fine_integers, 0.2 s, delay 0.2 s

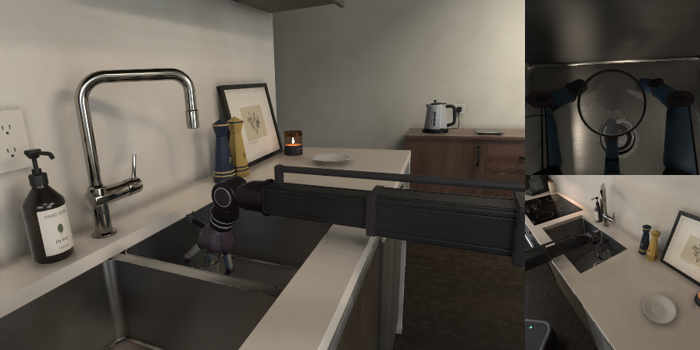R 688 -707 760, 27 -31 -91, -95 -24 -20, 83, tips 0 -50 146, 43 22 147, -43 23 146. Camera 801 169 1232, -30 -92 -25, -95 32 -5
68780,-70738,75985,23351,-18860,6304,8259,0,-5031,14649,4346,2248,14662,-4278,2315,14627

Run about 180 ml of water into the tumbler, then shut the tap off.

65834,-67443,75974,23345,-18858,6323,12504,0,-7065,14660,6108,3546,14684,-6105,3543,14640
